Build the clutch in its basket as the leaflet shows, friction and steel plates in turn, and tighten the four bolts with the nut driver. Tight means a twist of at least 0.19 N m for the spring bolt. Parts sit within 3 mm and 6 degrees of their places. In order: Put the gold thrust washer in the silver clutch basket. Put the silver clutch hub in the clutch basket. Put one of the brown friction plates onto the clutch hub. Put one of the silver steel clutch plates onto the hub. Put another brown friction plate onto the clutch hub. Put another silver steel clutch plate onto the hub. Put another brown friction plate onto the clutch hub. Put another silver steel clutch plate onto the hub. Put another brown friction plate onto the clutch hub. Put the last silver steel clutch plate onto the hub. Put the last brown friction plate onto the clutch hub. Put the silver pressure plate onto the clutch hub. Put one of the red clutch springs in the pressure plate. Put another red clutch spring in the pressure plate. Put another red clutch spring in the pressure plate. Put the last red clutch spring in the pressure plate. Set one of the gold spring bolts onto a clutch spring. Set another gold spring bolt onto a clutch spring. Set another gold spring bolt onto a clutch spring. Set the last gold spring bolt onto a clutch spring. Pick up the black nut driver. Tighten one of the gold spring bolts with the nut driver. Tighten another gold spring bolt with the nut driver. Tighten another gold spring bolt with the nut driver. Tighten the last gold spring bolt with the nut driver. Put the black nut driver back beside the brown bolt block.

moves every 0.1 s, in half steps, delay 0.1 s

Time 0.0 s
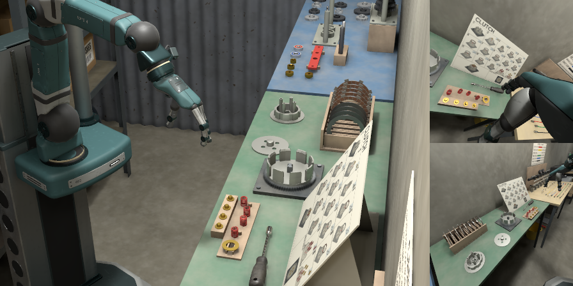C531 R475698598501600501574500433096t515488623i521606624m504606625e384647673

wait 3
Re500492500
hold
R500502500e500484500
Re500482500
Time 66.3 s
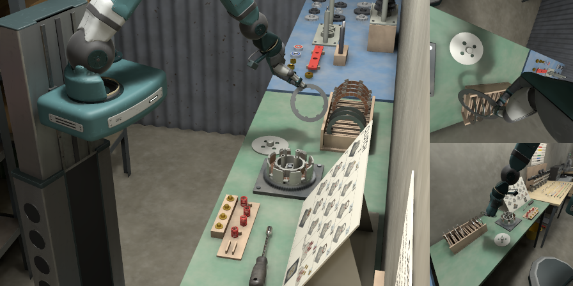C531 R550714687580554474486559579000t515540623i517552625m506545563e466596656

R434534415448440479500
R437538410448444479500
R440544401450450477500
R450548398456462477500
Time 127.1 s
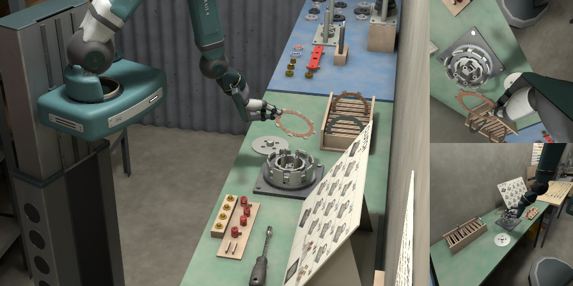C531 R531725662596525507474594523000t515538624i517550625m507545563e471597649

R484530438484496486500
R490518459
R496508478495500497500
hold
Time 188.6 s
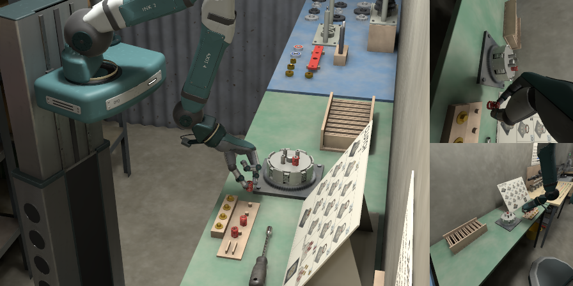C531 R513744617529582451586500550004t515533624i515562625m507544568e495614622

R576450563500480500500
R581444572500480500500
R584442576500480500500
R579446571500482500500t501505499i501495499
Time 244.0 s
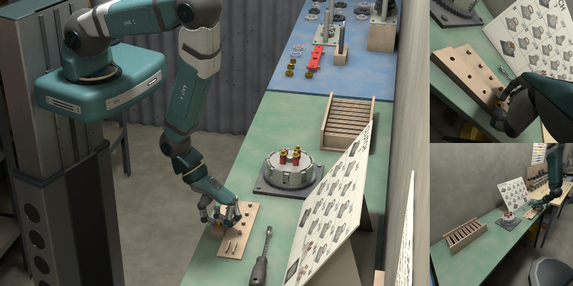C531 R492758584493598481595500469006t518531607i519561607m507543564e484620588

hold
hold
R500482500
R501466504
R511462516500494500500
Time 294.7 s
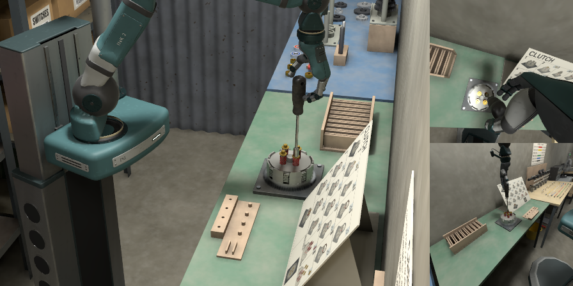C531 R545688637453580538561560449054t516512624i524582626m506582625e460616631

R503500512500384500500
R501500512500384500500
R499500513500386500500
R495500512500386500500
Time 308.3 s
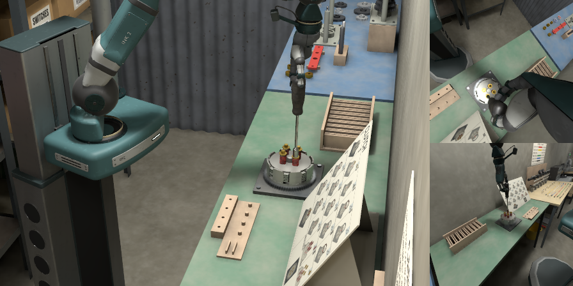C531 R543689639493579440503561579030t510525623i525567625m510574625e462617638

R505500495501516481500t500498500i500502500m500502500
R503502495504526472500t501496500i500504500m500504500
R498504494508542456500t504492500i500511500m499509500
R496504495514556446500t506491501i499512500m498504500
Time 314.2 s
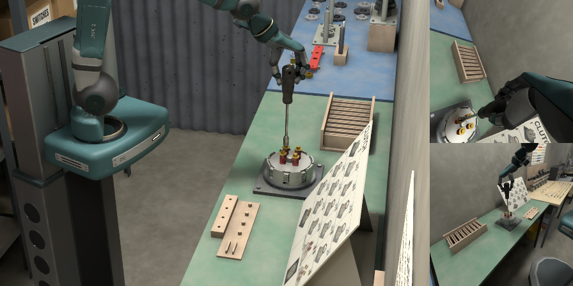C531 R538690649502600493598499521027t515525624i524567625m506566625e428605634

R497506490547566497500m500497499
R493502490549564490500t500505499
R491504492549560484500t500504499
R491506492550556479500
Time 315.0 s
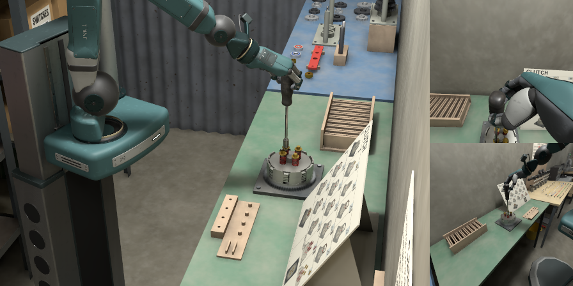C531 R537691648538577550580500440029t515524624i524568626m507567626e419604633

R500510500
R500510500
Rt500504500
hold
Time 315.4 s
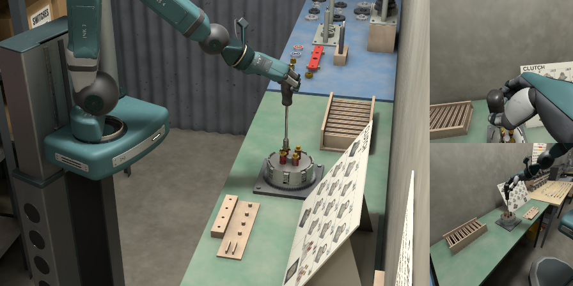C531 R537692648543573553577500437029t516524624i524568625m507567626e420604633

hold
Rt499502500m500498500
R501502502496498501500t500500499i500499500m500499500
R502498501490492507500t500498500i500502500m500502500
R505494503477482515500t500496500i500505500m500505500
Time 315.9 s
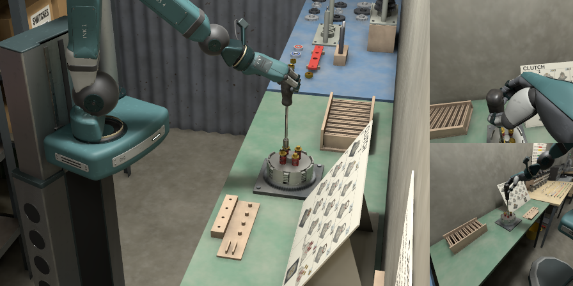C531 R537693648542574553578500437030t516523625i524568625m507567626e420604633

R510486505456462529500t500490500i500511500m500514499
R514482506440440544500t499490499i500511500m500513499
R515482508434422552500t499493499
R513486511440414553500t499497500m500503500
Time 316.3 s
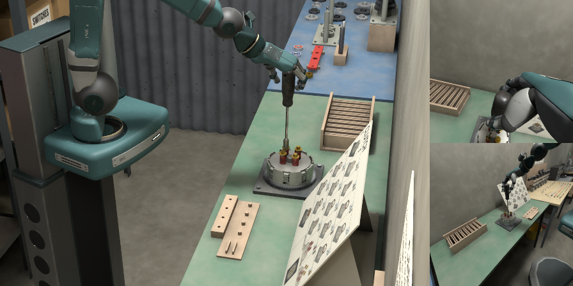C531 R538691648515592536591501459048t516515624i524578625m507579625e423604633

R512488511450410552500
R510490512459406551500
R508494512465400552500
R503496512473398549500t500501500
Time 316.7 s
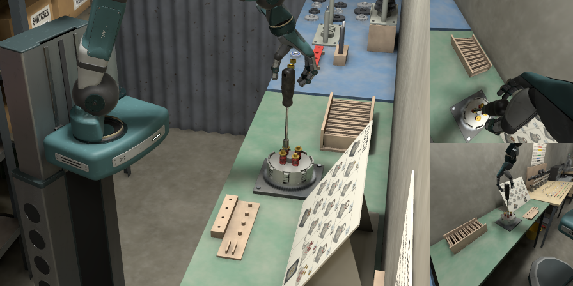C531 R539688649470595492594531516054t515512624i524581625m507582625e442608635

R499498511481396541500
R494498508487392529500
R490498507494388516500
R487500504498386507500
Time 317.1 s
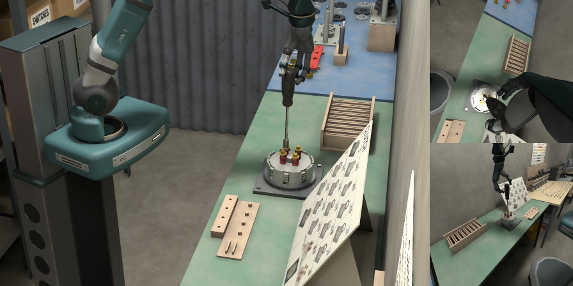C531 R539687649467581451548559565054t515512624i524581625m507582625e458615639

R488500501501384502500
R487500499500384500500
R489500497500384500500
R488502493500384500500
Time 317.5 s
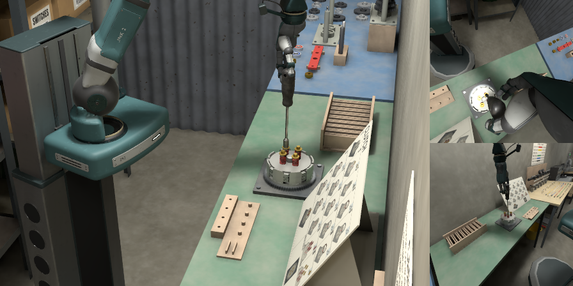C531 R538687649513580441483560578054t515512624i524581625m507582625e454613640

R489504491500384500500
R491504490500384500500
R495504489500384500500
R497504488500392500500
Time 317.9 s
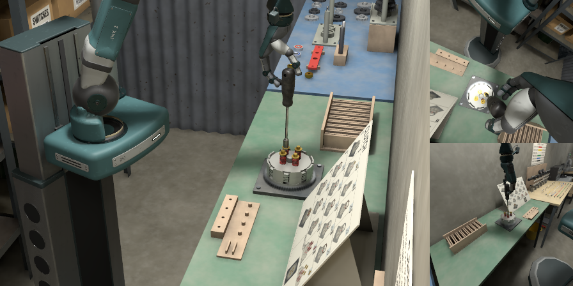C531 R537688649553580471431560539054t515513624i524581625m507582625e447609639

R498502492501430502500
R499500498501472502500
hold
hold
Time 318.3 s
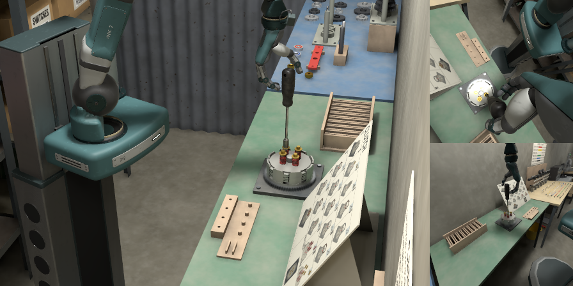C531 R537688648560580501420560499054t515513624i524581625m507582625e444608637

Rt500505500i500495500m500495500
hold
Rt500505500i500495500m500495500
Rt500504500i500496500m500495500
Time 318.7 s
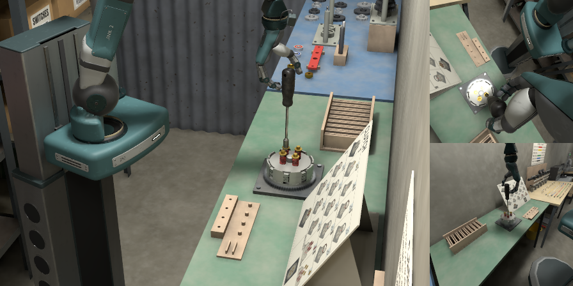C531 R537688648560580501420560499046t515516624i524577625m507578625e444608637

Rt500504500i500496500m500495500
Rt500504500i500496500m500495500
Rt500499500i500499500m499500500
Rt500504499m500498499
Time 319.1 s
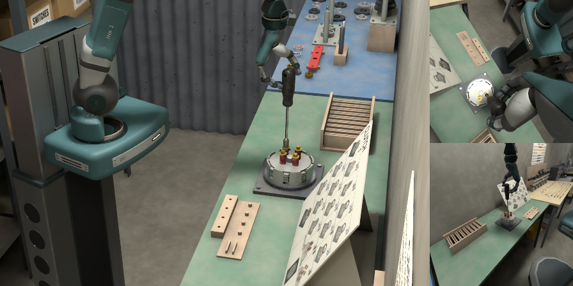C531 R537688648560580500420560499040t515518625i524573625m507574626e444608637

Rt500509499i499498500m500496499
Rt501513498i499495499m500494498
R500500500500508500500t501511498
R502500506500548500500t501510498i499493499m500492498
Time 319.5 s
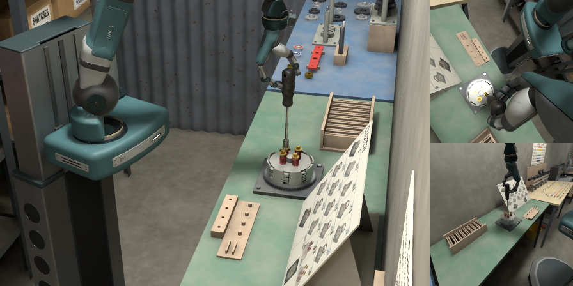C531 R537688648560580500420560500036t515522624i524573625m506573625e444609637

R503500510499590498500
R506500513499614498500i499493499
R507500510499618498500
R510500507499618498500
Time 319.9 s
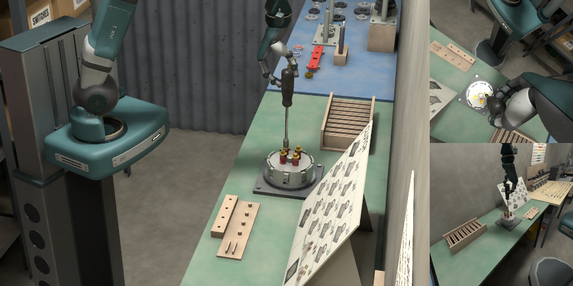C531 R537688649551580469431560540035t515523624i524573625m506573625e447610639

R512500505499618498500
R513500502499620498500
R513500501499620498500
R512500497499618498500
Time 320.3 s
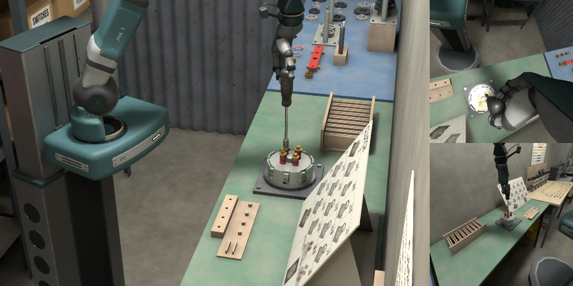C531 R538688649511580441485560578034t515523624i524572625m506573625e455613640

R512500492500618500500
R512500490500618500500
R509500489500618500500
R504500486500618500500
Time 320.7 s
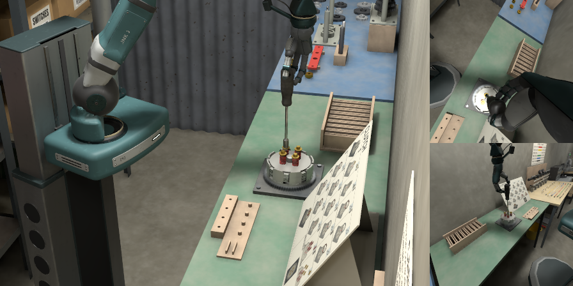C531 R539688649458580457556560557034t515523624i524572625m506572625e461616639

R502500485500618500500
R500500485500618500500
R498500486501618502500
R494500487501618502500
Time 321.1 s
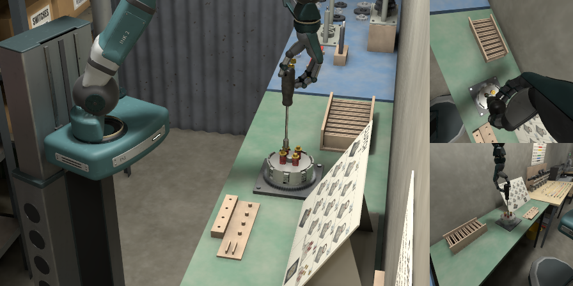C531 R539688648440580497580560504034t515523624i524572625m506572625e460615637

R492500488501618502500
R489500491501618502500
R488500493501618502500
R486500496501618502500
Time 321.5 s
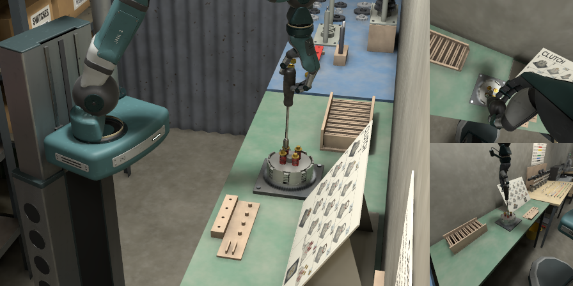C531 R539689648464580548549560437035t515523624i524572625m506572625e452612634

R487500498501618502500
R485500500501618502500
R487500504501618502500
R488500508500618500500
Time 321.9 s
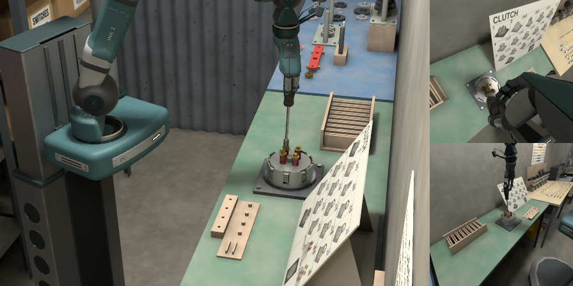C531 R538689647512580559484560422035t515522624i524572625m506572625e445609635

R490500509500618500500
R491500511500616500500
R493500512500608500500
R496500509500570500500
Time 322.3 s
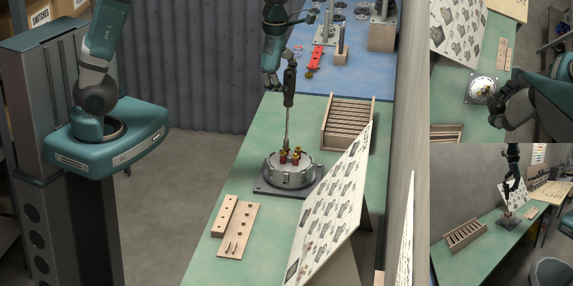C531 R537689648549580535435560453035t515522624i524572625m506572625e443608636

R501500504500528500500
Rt500507499i499494499m500495499
Rt500505499i499495499m500496499
Rt500504500i499496500m500497500
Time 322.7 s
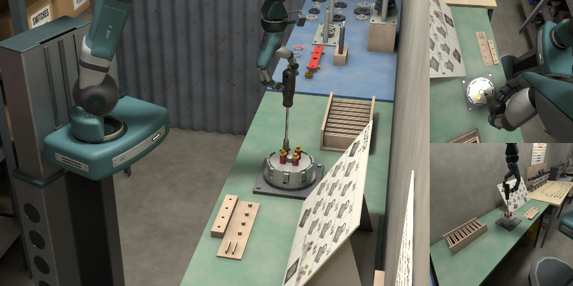C531 R537689648556581518423559475034t515523624i524572625m506572625e443608636

Rt500501500i500499500m500499500
R500498500499498498500t500499500i500501500m500501500
R501496498499486498500t500498500i500503500m500504500
R501494496499466498500t500496500i500505500m500506500
R504494493500432500500t500492500i500508500m500508500
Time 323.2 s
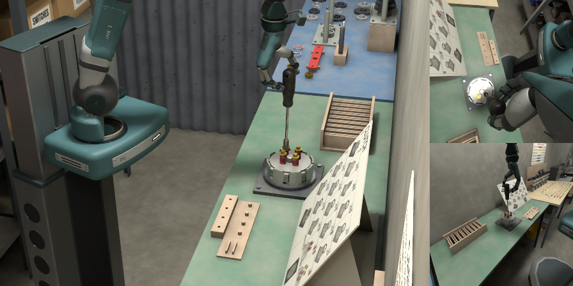C531 R537688648556580521425560472038t515520624i524574625m506573625e443608636

R505496490500402500500i500506500
R509498489500388500500
R512500490501386498500
R511502495500384500500
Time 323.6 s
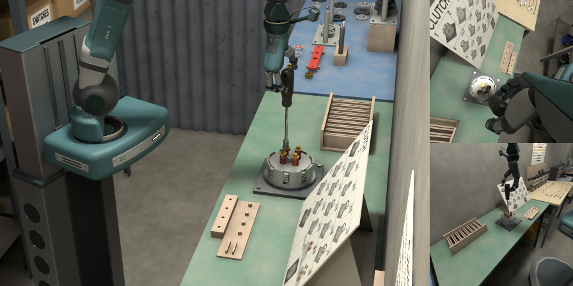C531 R538687647533580550455560434053t515513624i524581625m506581625e444608635

R512500499500386500500
R513500501500384500500
R511500503499384498500
R510500505499386498500
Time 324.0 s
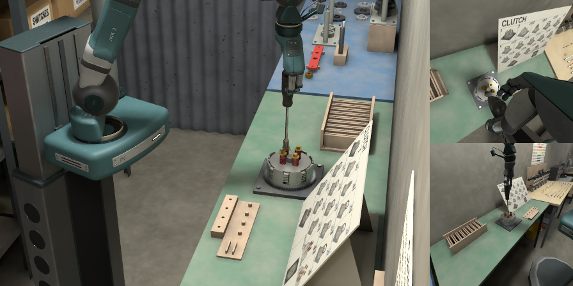C531 R538687647485580558519560422054t515512624i524581625m506581625e450611634

R509500508500386500500
R507500510500386500500
R505500511500384500500
R503500512500384500500
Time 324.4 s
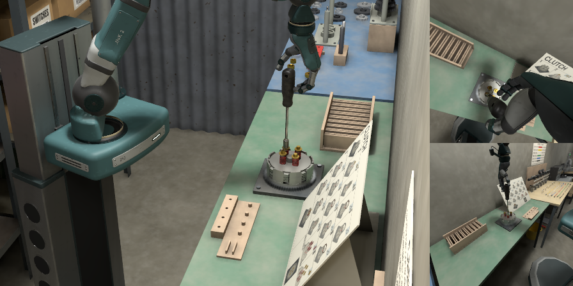C531 R539688648444580523574560469054t515512624i524581625m506581625e458615636

R499500513500384500500
R498500513500386500500
R495500512500386500500
R492500509500386500500
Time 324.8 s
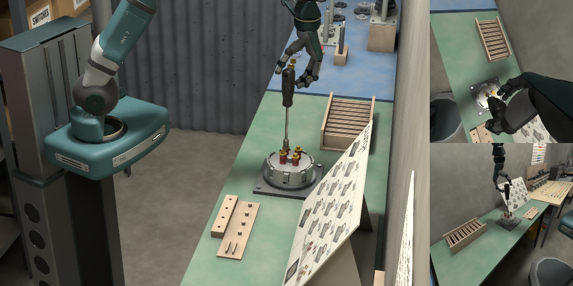C531 R539688648443580480575560527054t515512624i524581625m506581625e461616638

R490500507500384500500
R489500505500384500500
R487500506500386500500
R488498501500386500500
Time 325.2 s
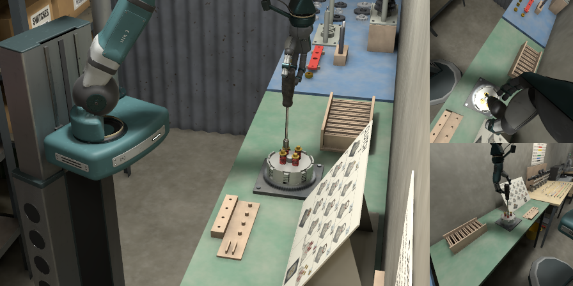C531 R538688649477580445531560574054t515512624i524581625m506581625e458615640

R487500499500384500500
R486500496501384502500
R488500493501386502500
R491502492500386500500
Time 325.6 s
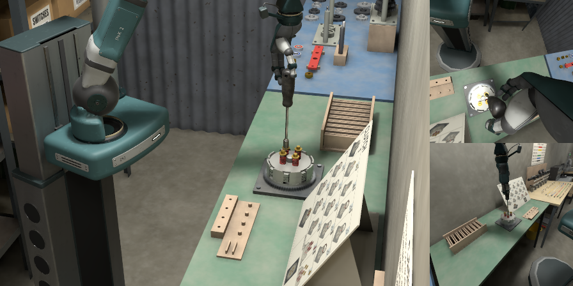C531 R538688649526580445466560572054t515512624i524581625m506581625e452612640

R493504490500384500500
R495504489500386500500
R497504488500392500500
R498504492501432502500
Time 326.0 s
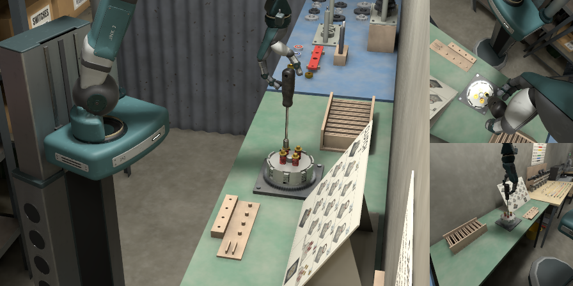C531 R537688648558580482424560524054t515512624i524581625m506581625e445609638

R499502498501474502500
R500500500500496500500
hold
hold
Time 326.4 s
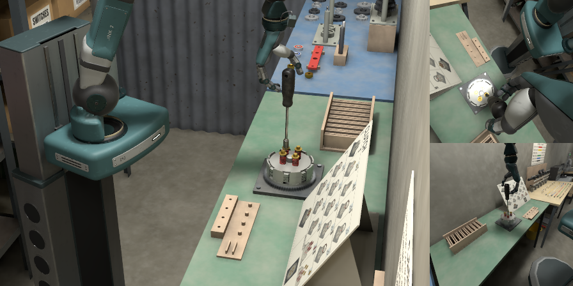C531 R537689648560580500420560500054t515512624i524581625m506581625e444608637

R500500500
hold
Rt500506500i500495500m500495500
hold
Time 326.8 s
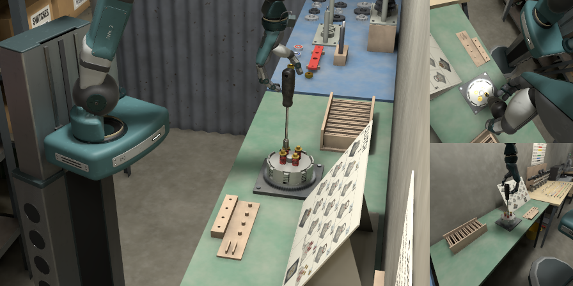C531 R537689648560580500420560500053t515513624i524581625m506581625e444608637

Ri500495500m500495500
Rt500504500i500495500m500495500
Rt500504500i500495500m500495500
Rt500499500i500498500m500495500
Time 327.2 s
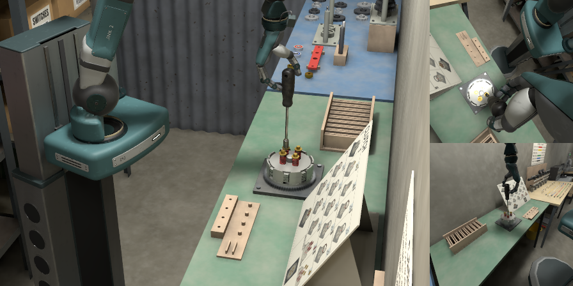C531 R537689648560580500420560500042t515518624i524576625m506575625e444608637

Rt500502500i499499500m500499500
Rt501507499i499497499m500497499
Rt501513498i499495499m500496498
Rm500495498
R501500502500526500500t500512498i500494499m500492498
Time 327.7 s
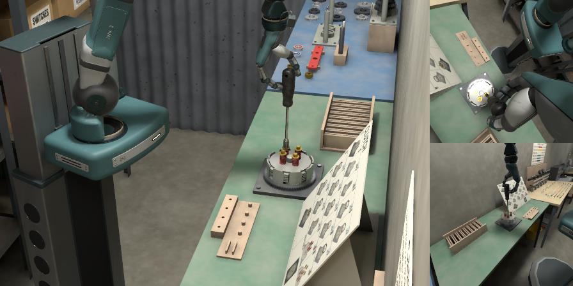C531 R537689648560580500420560500039t515520624i524573625m506574626e444608637

R502500508500570500500t500510498
R505500511500604500500i499494499
R508500512499616498500
R509500510499618498500
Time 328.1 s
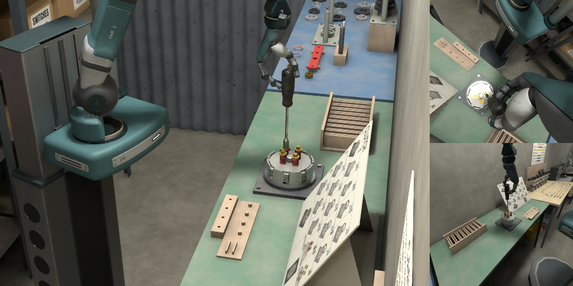C531 R537689648554580475427560533038t514521624i524573625m506575626e447610638

R510500507499618498500
R512500505499618498500
R513500501499618498500
R512500499499618498500
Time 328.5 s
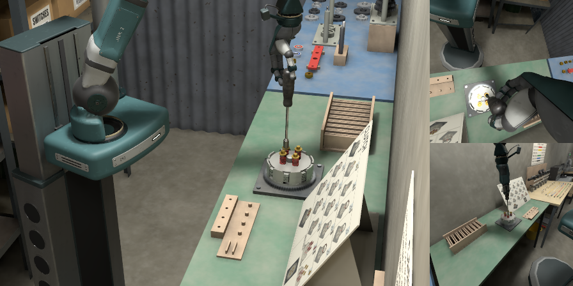C531 R538689649517580442477560576038t514521624i524573625m506575626e454613640

R513500494499618498500
R512500492499618498500
R510500491500616500500
R507500488500616500500
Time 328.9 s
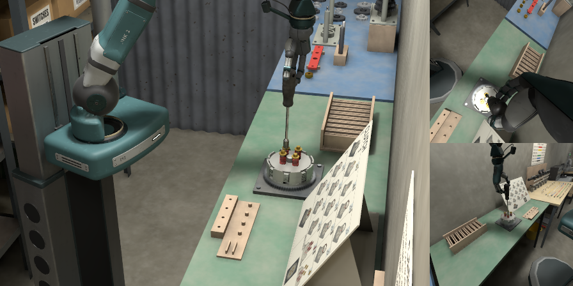C531 R539689649467580449543560567038t514521624i524573625m506575626e460616640

R504500486500618500500t502510499
R501500487500618500500
R499500488500618500500
R496500487500618500500
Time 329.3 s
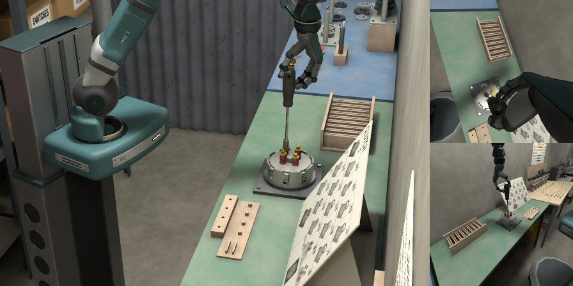C531 R539689648441580491579560512038t515521624i524573625m506574626e460616637

R494500487501618502500
R493500490501618502500
R490500493500618500500
R488500493500618500500
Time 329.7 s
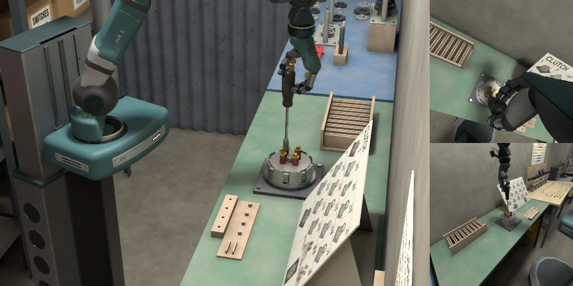C531 R539689647454580539561560448038t515520624i524573625m506574626e456613635

R486500496501618502500
R487500498501618502500
R488500501501618502500
R487500506501618502500
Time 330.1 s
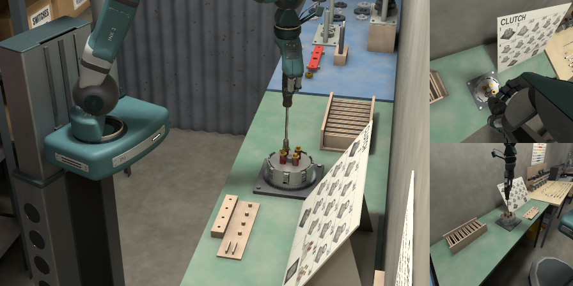C531 R538689647506580560493560421038t515520624i524572625m506574626e446609634

R490500507501616502500
R492500509500616500500
R493500510500618500500
R495500510500592500500
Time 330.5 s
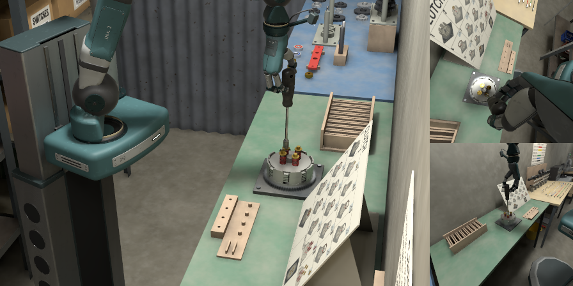C531 R537689647545580540441560447038t515520624i524572625m506574626e443608635

R499500504500548500500
hold
hold
hold
